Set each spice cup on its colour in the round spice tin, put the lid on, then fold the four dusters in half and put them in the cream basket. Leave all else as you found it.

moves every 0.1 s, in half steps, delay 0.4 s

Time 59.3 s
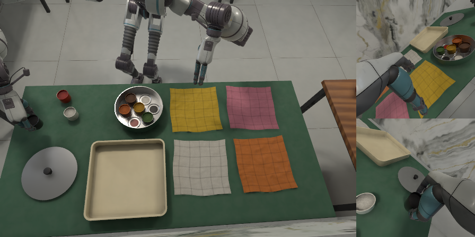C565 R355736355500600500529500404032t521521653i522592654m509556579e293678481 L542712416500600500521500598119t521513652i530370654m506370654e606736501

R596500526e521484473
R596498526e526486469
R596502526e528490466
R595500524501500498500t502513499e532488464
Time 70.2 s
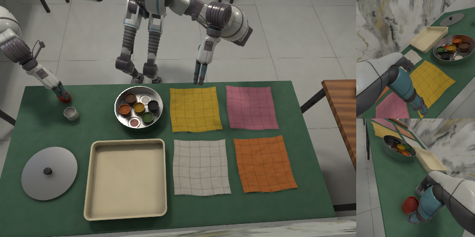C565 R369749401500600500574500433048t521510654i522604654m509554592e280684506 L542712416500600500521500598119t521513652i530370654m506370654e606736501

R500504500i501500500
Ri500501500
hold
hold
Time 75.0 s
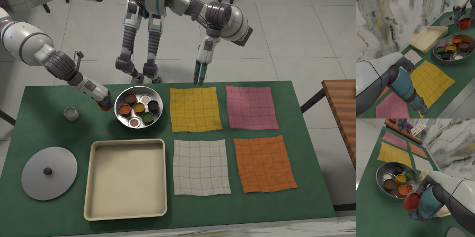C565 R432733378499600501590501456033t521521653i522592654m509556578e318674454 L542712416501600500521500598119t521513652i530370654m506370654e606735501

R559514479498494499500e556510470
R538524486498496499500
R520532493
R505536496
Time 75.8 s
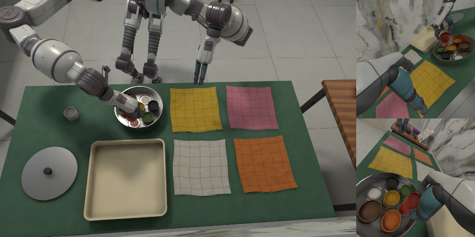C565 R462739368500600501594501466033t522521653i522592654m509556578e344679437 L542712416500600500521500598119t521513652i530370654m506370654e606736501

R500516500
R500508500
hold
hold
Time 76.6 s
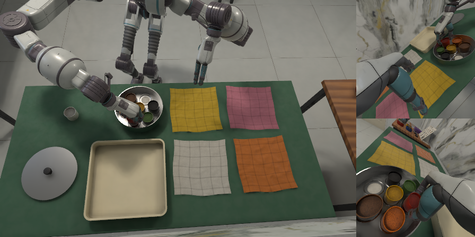C565 R462749368500600501595501467033t522521653i522592654m509556578e344684437 L542712416500600500521500598119t521513652i530370654m506370654e606736501

R501514498
R501516498
R501514498
R500514500
R500512500
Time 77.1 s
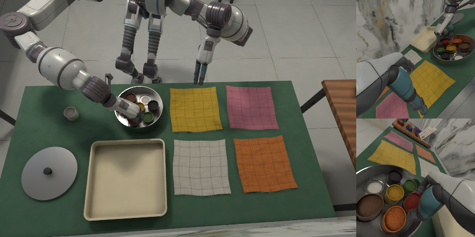C565 R462751368500600501595501467033t522521653i522592654m509556578e344685437 L542712416500600500521500598119t521513652i530370654m506370654e606736501

R500510500
R500506500
hold
R500506500t500509499i501491499
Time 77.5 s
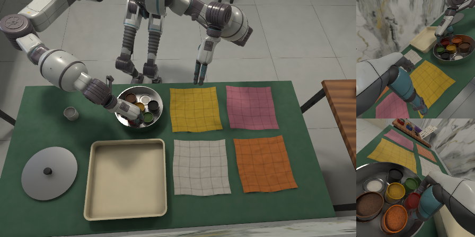C565 R462754367500600501595501467033t522521653i522592654m509556578e344687436 L542712416500600500521500598119t521513652i530370654m506370654e606736501

Rt500503500i500497500
Rt500499500i500501500
hold
Rt500499500i500501500
Rt500499500i500501500
Rt500497500i500503500
Rt500496500i500505500m500499504
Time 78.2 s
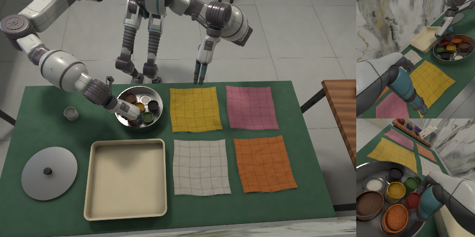C565 R462754367500600500595501467034t522520653i522593655m509556578e344688436 L542712416500600500521500598119t521513652i530370654m506370654e606736501

Rt500497500m500498509
Rm500498509
Rt499500500m500499509
Rm500500506
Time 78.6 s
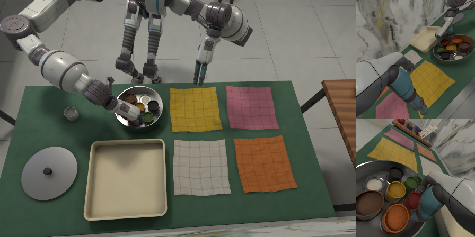C565 R462755367500600501595501467038t522518653i522596654m509556578e344688436 L542712416500600500521500598119t521513652i530370654m506370654e606736501

hold
hold
R500492500m500500501
R500484500e499484502
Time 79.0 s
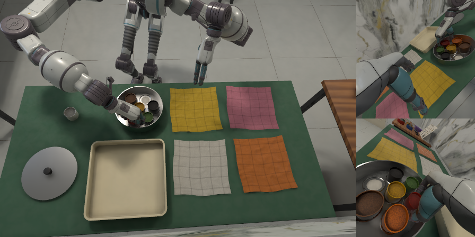C565 R462755367500600501595501467040t522516653i522599654m509554590e344688436 L542712416500600500521500598119t521513652i530370654m506370654e606736501

R500472500
R499462502
R500450500
R499444502e496466505
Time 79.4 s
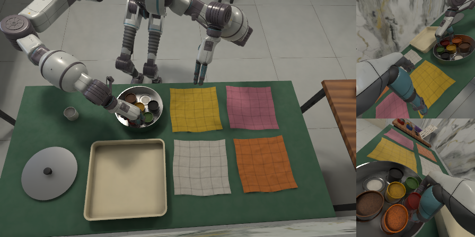C565 R462754367500600501595501467040t521516653i522599654m509554592e344688436 L542712416500600500521500598119t521513652i530370654m506370654e606736501

R490446503
R479450504t500499500i499502500
R459464504
R439476504
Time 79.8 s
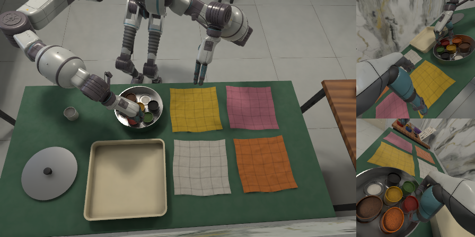C565 R462745367500600500595500467040t521516653i522599654m509554593e344684437 L542712416500600500521500598119t521513652i530370654m506370654e606736501

R421488508t500498500i500501500e440498532
R409496511500500500500i500501500e433498539
R404500510t500498500i500502500e429508544
R404500510e434510543
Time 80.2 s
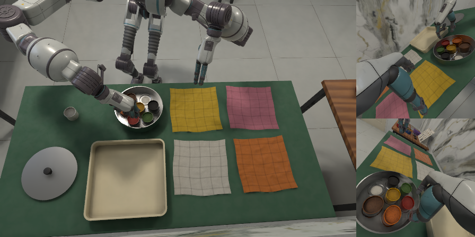C565 R456736368499600500594501467042t521515653i521601654m509554593e340678439 L542712416500600500521500598119t521513652i530370654m506370654e606736501

R403502509500500500500t500497500i500503500e435512546
R403500509t500499500i500501500e439510547
R403500512t500497500i500503500e445508546
R404498510i500501500e445510549
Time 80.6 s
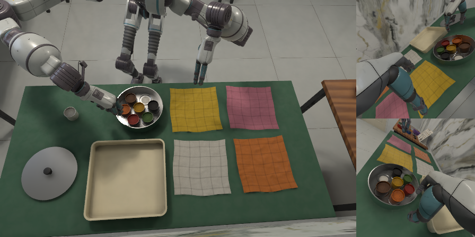C565 R436735371500600500594500467044t521514653i521602654m509554593e326679447 L542712416500600500521500598119t521513652i530370654m506370654e606736501

R403502509t500497500i500503500e447512550
R403502509i500501500e452508549
R407500510t500497500i500503500e456508547
R412504511t500498500e463512542
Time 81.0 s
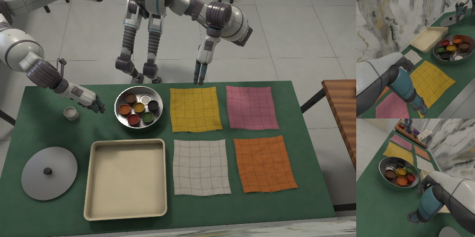C565 R415735373500600499594500467047t521512653i521605654m509554593e312681458 L542712416500600500521500598119t521513652i530370654m506370654e606736501

R427516507t500498500i500503500e471514535
R445518503500502500500e477506530
R466528505
R483528502
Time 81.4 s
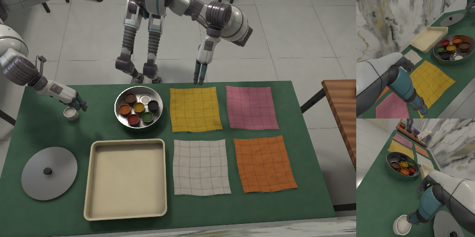C565 R395735376500600500594500467051t521509654i521607654m509554593e302683468 L542712416500600500521500598119t521513652i530370654m506370654e606736500

R494522501
R498514499
R500508500
hold
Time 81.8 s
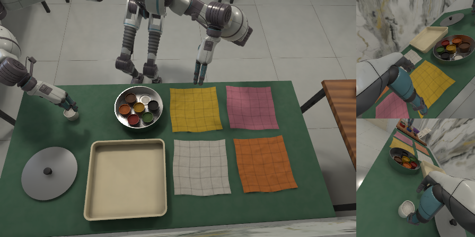C565 R384740377501600500594499466054t521508654i521609654m509554593e296686475 L542712416500600500521500598119t521513652i530370654m506370654e606736501

R500500500
hold
hold
R500504500
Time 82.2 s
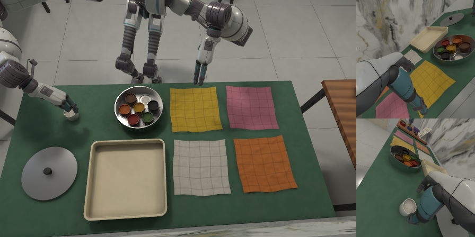C565 R384742377500600500594500466054t521508654i521609654m509554593e296688475 L542712416500600500521500598119t521513652i530370654m506370654e606736501

R500510500t500501500i500498500
R500520500t501502500i501496500
R498528499t501500500i500499500
R498534496i500499500
R498536496500498500500t500504500i500495500m500500499e501512498
R498536499t499500500i500498500m500500501e501510498
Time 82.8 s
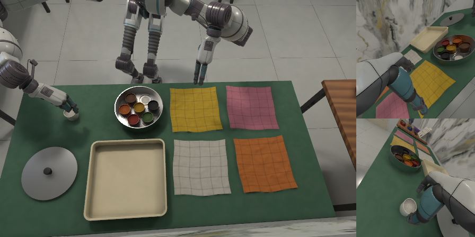C565 R384743377500600500594500466053t521508654i521609654m509554593e296689475 L542712416500600500521500598119t521513652i530370654m506370654e606736501

R500530500t499503500i500498500
R500522500t500503500i500497500m499500500
R500514500t500500499i500501500
Rt500501500i500501500
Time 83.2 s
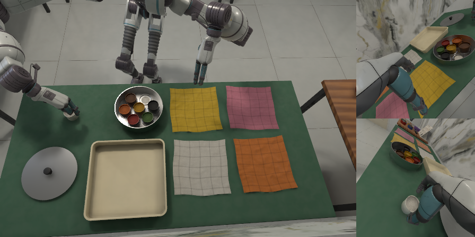C565 R383750376500600500594500467051t522509654i521606654m509554592e296692475 L542712416500600500521500598119t521513652i530370654m506370654e606736501

hold
Rm501500501
hold
Rt500501500i500498500
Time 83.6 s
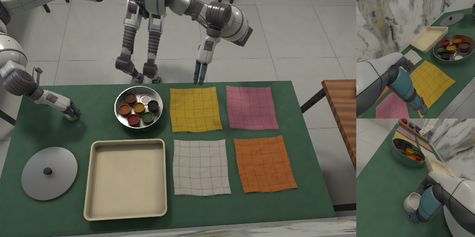C565 R383755376500600500594500467046t521512653i521602655m508554593e296694475 L542712416500600500521500598119t521513652i530370654m506370654e606736501

Rt500504500i500495500
Ri500495500
Rt500504500i500495500
Rt500504500i500495500
Rt500504500i500495500
Rt500504500i500495500
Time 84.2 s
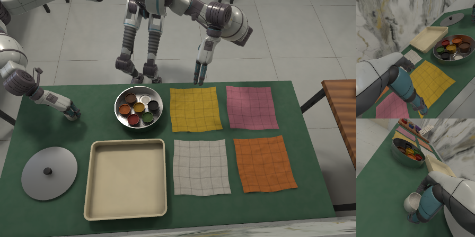C565 R383756376500600500594500467045t521513653i521602655m509554593e296694475 L542712416500600500521500598119t521513652i530370654m506370654e606736501

Rt500504500i500495500
Rt500504500i500501500
Rt500499500i500499500
Rt501504499i501495499m500500499
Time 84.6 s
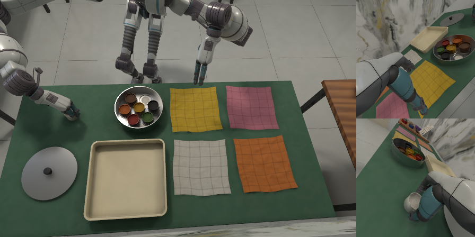C565 R383756376500600500594500467037t521518653i521596655m509554593e296694475 L542712416500600500521500598119t521513652i530370654m506370654e606736501

Rt501508499i501489499m500499496
Rt501512498i502488498
Rm500500496
Rt501513498i502488498m500500496
Rm500500496
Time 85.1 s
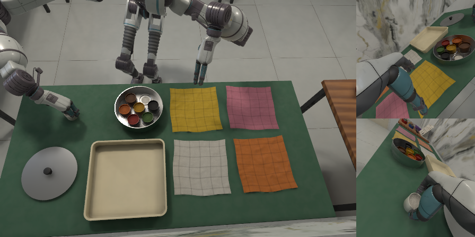C565 R383756376500600500594500467033t521520653i522593654m509554593e296694475 L542712416500600500521500598119t521513652i530370654m506370654e606736501

Rm500500496
Rm500500496
R500494500
R500484500m500500496
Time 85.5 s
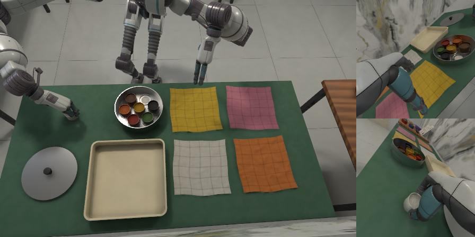C565 R383756376500600500594500467031t522521653i522592654m509554587e296694475 L542712416500600500521500598119t521513652i530370654m506370654e606736501

R500472500
R500460500
R500448500m500501498e500472500
R502442501
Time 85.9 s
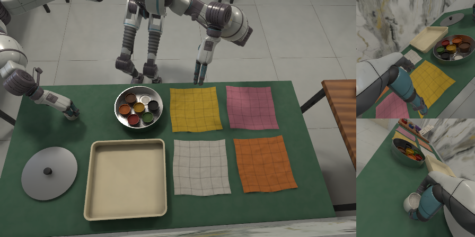C565 R383755376500600500594500467031t522521653i522592654m509554583e296694475 L542712416500600500521500598119t521513652i530370654m506370654e606736501

R506442502
R512446504
R527456508
R545466514e509472492
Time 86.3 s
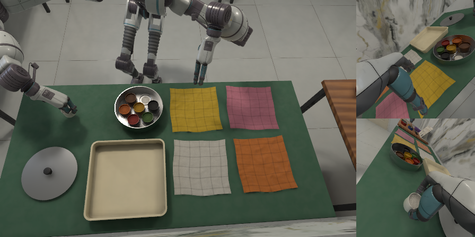C565 R383746376500600500594500467031t522521653i522592654m509554580e296690475 L542712416500600500521500598119t521513652i530370654m506370654e606736501

R565480520
R580490523
R589500525
R592500525500500500500e525486471
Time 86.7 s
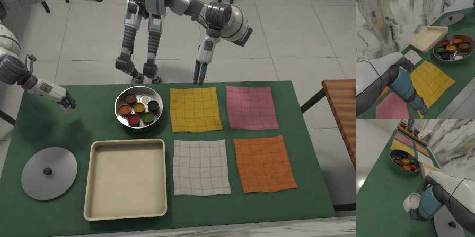C565 R387735377500600500594500467032t522521653i522592654m509555579e297686474 L542712416500600500521500598119t521513652i530370654m506370654e606736501

R592500527e529482469
R594500529500500500500e533482467
R592496527e537482465
R592504527e538488463
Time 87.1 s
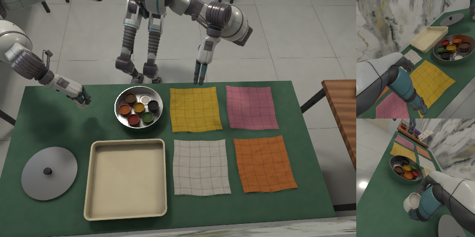C565 R405733382500600500594500467032t522521653i522592654m509555579e301682470 L542712416500600500521500598119t521513652i530370654m506370654e605736501

R592502527e541488463
R593500526e547484461
R593496526e553478460
R594500529e556482460
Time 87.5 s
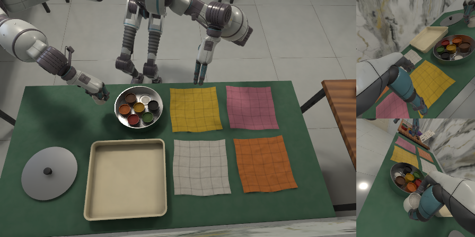C565 R425733388499600500594501467031t522521653i522592654m509555579e308678462 L542712416500600500521500598119t521513652i530370654m506370654e606735501

R591502529500500500500e557484461
R591500526e558480464
R586502525
R580504523
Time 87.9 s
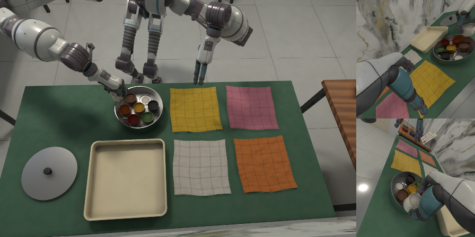C565 R445733394499600500594501467031t522521653i522592654m509555579e319674453 L542712416500600500521500598119t521513652i530370654m506370654e606735501

R565512520
R546520515
R524528508e518508489
R510534503e510512493
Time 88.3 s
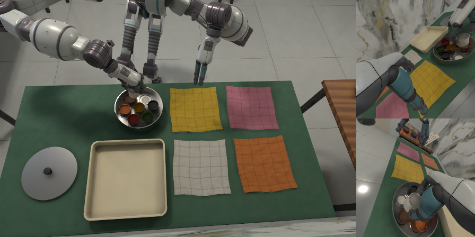C565 R464734399499600500594501467031t522521653i522592654m509555579e332670445 L542712416500600500521500598119t521513652i530370654m506370654e606736500

R503536500e500514497
R500536500e500516497
R497534500e500518497
R500528500e500518497
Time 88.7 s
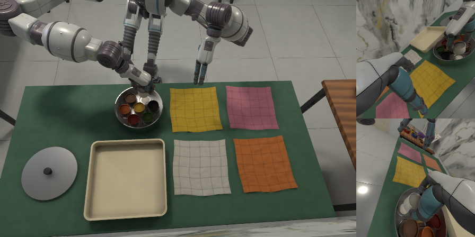C565 R473739402499600500594501467031t522521653i522592654m509555579e340671440 L542712416500600500521500598119t521513652i530370654m506370654e606736501

R500518500e501508498
R500512500
hold
hold
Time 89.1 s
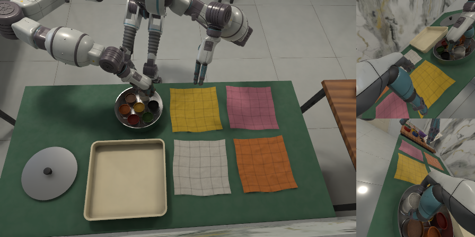C565 R473746402500600500594500467031t522521653i522592654m509555579e340674440 L542712416500600500521500598119t521513652i530370654m506370654e606736501

hold
R500502500
R501506498
R501512498
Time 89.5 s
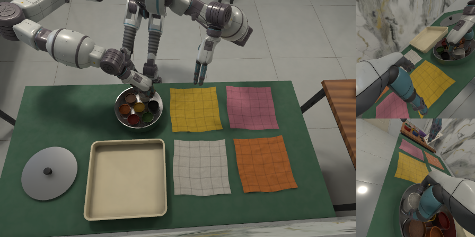C565 R473749402500600500594500467031t522521653i522592654m509555579e340676439 L542712416500600500521500598119t521513652i530370654m506370654e606736501

R501516498
R501518498
R501516498
R501514498
R501512498
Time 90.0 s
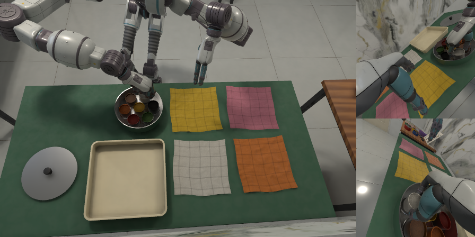C565 R473750402500600500594500467031t522521653i522592654m509555579e340677439 L542712416500600500521500598119t521513652i530370654m506370654e606736501

R500510500
R500510500
hold
Rt501509499i500492499m500501500
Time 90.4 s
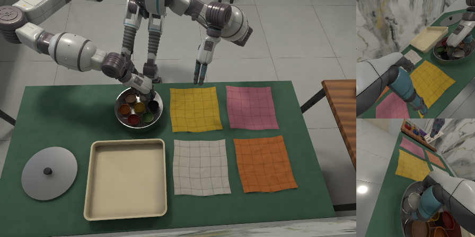C565 R474754401500600500594500467032t522521653i522592654m509555579e341679439 L542712416500600500521500598119t521513652i530370654m506370654e606736501

Rt500503500i500497500
Rt500499500i500501500m500499500
Rm500499500
Rt500499500i500501500
hold
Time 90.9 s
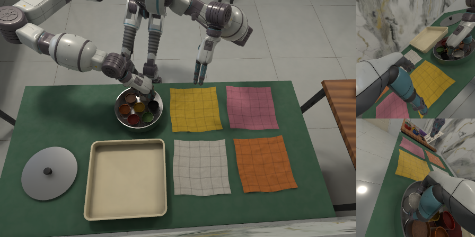C565 R474754401500600499594500467032t521521653i522592654m509555579e341680439 L542712416500600500521500598119t521513652i530370654m506370654e606736501

Rt500497500i500503500
Rt500495500i500505500
Rt500496500m500500501
Rt500499500m500500502
hold
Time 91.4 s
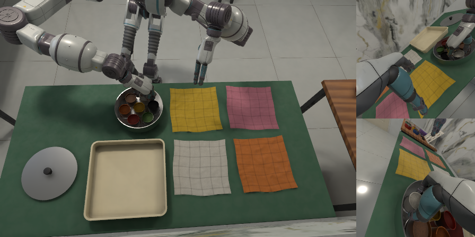C565 R474755401500600500594500467035t521519653i522594654m509554579e341680438 L542712416500600500521500598119t521513652i530370654m506370654e606736501

hold
R500494500m500500501
R500484500m500500506
R500470500i500501500m500500508e500476503
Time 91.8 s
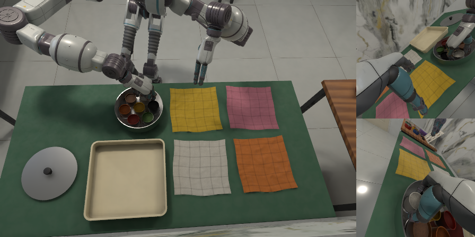C565 R474755401500600500594500467040t521516653i522598654m509554581e341680438 L542712416500600500521500598119t521513652i530370654m506370654e606736501

R500460503m500500508
R500448503m500500506
R500442500
R493442492500502500500m500500503e497466508
R485448486500506500500
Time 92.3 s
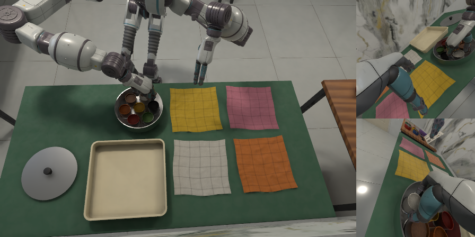C565 R474752401500600500594500467040t521516653i522599654m509554586e341678439 L542712416500600500521500598119t521513652i530370654m506370654e606736501

R471460473502510501500
R456474459503514500500i500501500
R439486441501520498500
R428496433500524500500t500499500i500502500e463494522
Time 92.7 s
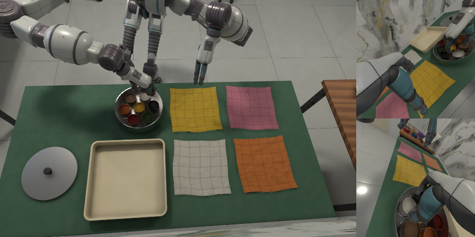C565 R473740401500600499594500467040t521516653i522599654m509554592e340672440 L542712416500600500521500598119t521513652i530370654m506370654e606736501

R423500429499526502500e466492522
R425498427499526502500e471498518
R425500427500526500500e471502518
R425500427500526500500t500499500e475500516
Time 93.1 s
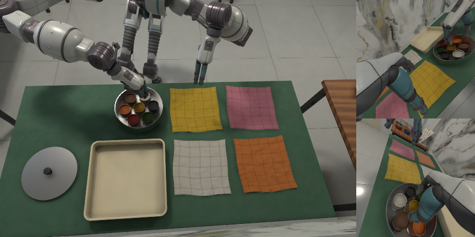C565 R464734392500600500590500457041t521516653i522600654m509554593e335670443 L542712416500600500521500598119t521513652i530370654m506370654e606736501

R425500427500526500500e478496516
R425500427499526502500t500499500i500501500e483498512
R423500429497526500500t500499500e484500511
R423502429499524502500t500499500e488500509
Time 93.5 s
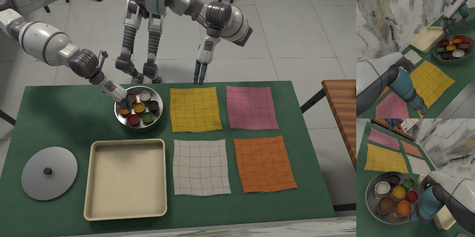C565 R448734377500600501580500440042t521515653i522601654m509554593e328669448 L542712416500600500521500598119t521513652i530370654m506370654e606736501

R425498427499524502500t500499500i500501500e494498505
R425500427500526500500t500499500e496502502
R425500427500526500500t500499500i500501500
R425500427499526502500t500499500i500501500
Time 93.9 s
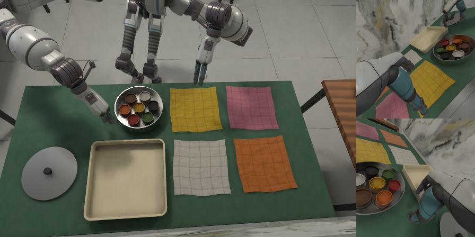C565 R431734361500600501567500426043t521514653i522602654m509554593e324669450 L542712416500600500521500598119t521513652i530370654m506370654e606736501

R426500429497526500500t500499500e506498495
R426500429497526500500t500499500i500501500e509496494
R423500429499526502500t500499500i500501500e513504490
R425502427499526502500e519508485
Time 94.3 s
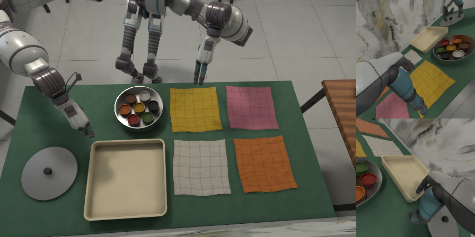C565 R414734346500600501552501414044t521514653i522602654m509554593e323670451 L542712416500600500521500598119t521513652i530370654m506370654e606736501

R426500426499526502500t500498500i500501500e525502484
R427496427499526502500t500499500e530504480
R431504432499524502500t500499500i500501500e533508480
R434512438499522502500t500499500
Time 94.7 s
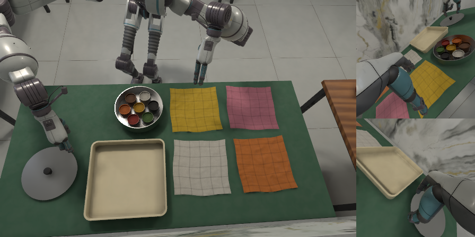C565 R398734330500600501534501406046t521513653i522603654m509554593e325671449 L542712416500600500521500598119t521513652i530370654m506370654e606736500

R447514444497518500500
R460528460499514502500
R479532474498508503500
R492532487498504503500
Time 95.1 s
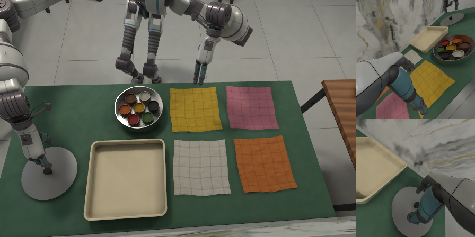C565 R381734315501600501516501401047t521512653i522604654m509554593e331673445 L542712416500600500521500598119t521513652i530370654m506370654e605736501

R499526494
R500516497
R500508500
hold
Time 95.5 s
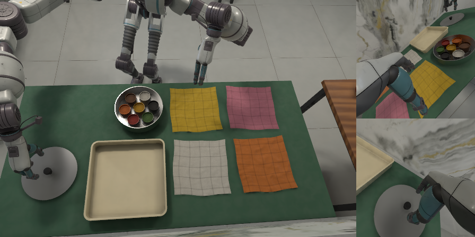C565 R372738306500600501505501400048t521511653i522605654m509554593e337677441 L542712416500600500521500598119t521513652i530370654m506370654e605735501

hold
hold
Ri500502501m500500501
Rt500494501i502508501m499502514
